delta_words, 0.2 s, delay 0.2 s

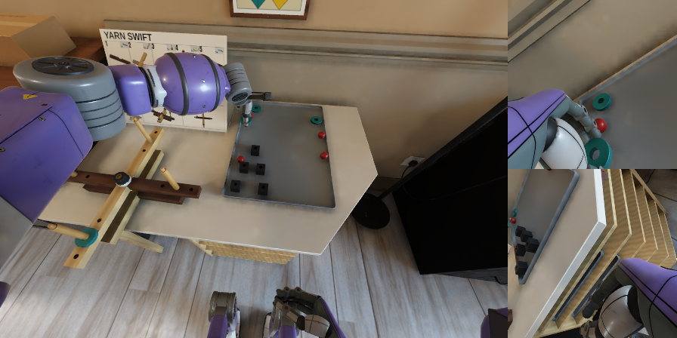R 59 480 -20, -93 15 35, 35 66 66, 4, tips 15 37 125, 21 56 125, 4 56 125, -12 57 122. L -27 439 518, 0 100 0, -3 0 -100, 35, tips 15 -21 124, 24 -70 126, 7 -71 125, -10 -40 62. Base. Head 7 56. Camera 492, 0 83 56, 100 0 0

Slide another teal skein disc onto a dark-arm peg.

R close 1t501501499i500500500m500500500r500500500 L up 8 tipaway 0 close 15t500497500i499501500m500501500r500500500 B500500500 E500500
